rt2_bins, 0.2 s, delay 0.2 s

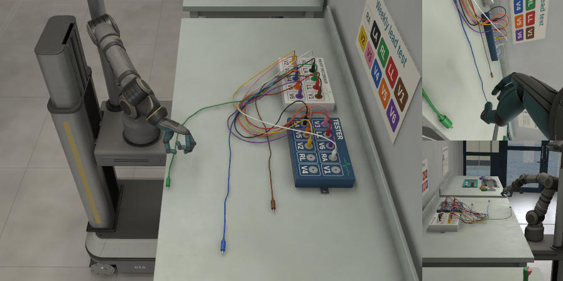R 229 -316 949, 7 -55 -83, 99 -3 10, 10, tips 15 23 90, 15 55 91, 5 37 63. Base. Camera 332 -1189 1917, -1 69 -72, 100 1 -1

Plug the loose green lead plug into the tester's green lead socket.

0 124 123 113 126 131 129 221 128 128 128 128 128 128 128 128 128 128 128 128
